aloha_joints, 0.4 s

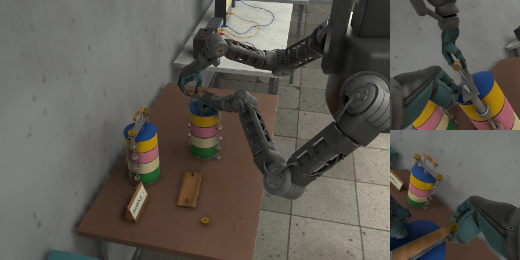R joints 27 40 -20 111 34 -84 26, 569 -271 275, 0 0 -100, 100 7 0, 23, tips 14 26 124, 24 63 126, 7 64 126, -10 42 56. L joints 36 7 -67 100 -9 -57 50, 507 -173 238, 40 -26 -88, -75 46 -48, 0, tips 16 -50 119, 25 -54 127, 4 -45 123, -10 -42 60. Torso joints 409. Base. Camera 430 1193 1125, 7 -81 -58, -100 -8 -1
[0.620, 0.130, -1.167, 1.754, -0.152, -0.997, 0.870, 0.00, 0.016, -0.050, 0.119, 0.025, -0.054, 0.127, 0.004, -0.045, 0.123, -0.010, -0.042, 0.060, 0.466, 0.694, -0.357, 1.942, 0.595, -1.468, 0.450, 0.23, 0.014, 0.026, 0.124, 0.024, 0.063, 0.126, 0.007, 0.064, 0.126, -0.010, 0.042, 0.056, 0.409, 0.000, 0.000, 0.000]

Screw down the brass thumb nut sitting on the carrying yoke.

[0.616, 0.127, -1.179, 1.734, -0.146, -1.006, 0.864, 0.00, 0.019, -0.075, 0.104, 0.018, -0.031, 0.115, 0.004, -0.034, 0.115, -0.010, -0.043, 0.056, 0.575, 0.757, -0.366, 1.704, 1.217, -1.395, -0.478, 0.26, 0.014, 0.026, 0.124, 0.024, 0.064, 0.125, 0.007, 0.065, 0.126, -0.010, 0.042, 0.057, 0.407, 0.000, 0.000, 0.000]
